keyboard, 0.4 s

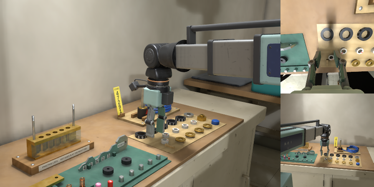R 61 371 933, 0 100 0, 62 0 78, 40. Base. Camera 412, 1 27 96, 100 -4 0

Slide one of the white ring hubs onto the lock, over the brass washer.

> d28 s5 e1
